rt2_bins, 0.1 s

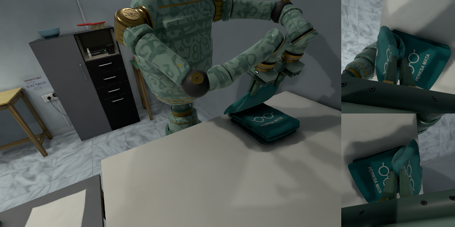R 365 78 953, -29 9 -95, -90 31 31, 8. L 407 209 952, -30 11 -95, 89 -31 -32, 8. Base. Camera 671 -589 1311, -68 51 -53, 66 74 -14

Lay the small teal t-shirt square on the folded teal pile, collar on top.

0 132 127 123 130 130 128 239 132 126 124 128 128 128 245 128 128 128
